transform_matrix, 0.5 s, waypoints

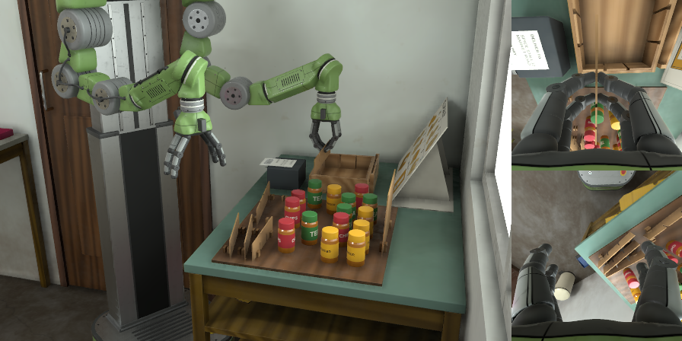R 452 -83 1021, 0 0 -100, 0 100 0, 126, tips 18 -74 147, 18 74 147, -18 74 147, -18 -74 147. L 402 433 957, 0 -1 -100, 84 55 -1, 0, tips 18 5 146, 18 -7 146, -18 -6 145, -18 6 145. Base. Camera 1670 -799 1502, -75 57 -33, 60 80 -2
right matrix: -1.000 0.000 0.000 0.452 0.000 1.000 0.000 -0.083 0.000 0.000 -1.000 1.021; gripper: 0.126; thumb: 0.018 -0.074 0.147; index: 0.018 0.074 0.147; middle: -0.018 0.074 0.147; ring: -0.018 -0.074 0.147
left matrix: -0.547 0.837 -0.003 0.402 0.837 0.547 -0.005 0.433 -0.003 -0.005 -1.000 0.957; gripper: 0.000; thumb: 0.018 0.005 0.146; index: 0.018 -0.007 0.146; middle: -0.018 -0.006 0.145; ring: -0.018 0.006 0.145
base: 0.000 0.000 0.000

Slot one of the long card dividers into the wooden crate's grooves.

left matrix: -0.589 0.808 -0.005 0.378 0.808 0.589 0.003 0.593 0.005 -0.002 -1.000 0.926; thumb: 0.018 -0.016 0.133; index: 0.018 0.023 0.127; middle: -0.018 0.023 0.127; ring: -0.018 -0.024 0.127
